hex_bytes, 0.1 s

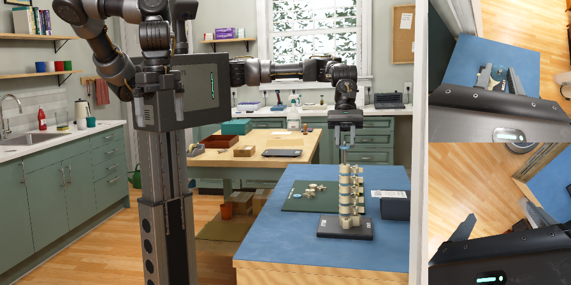R -143 147 1178, 0 100 0, 74 0 67, 110. L 400 288 1446, -20 71 -68, -96 0 29, 34. Base. Camera 577, -1 18 98, 100 5 0

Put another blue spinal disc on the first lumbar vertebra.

800800800800800800000788807888800800800FFF800800800
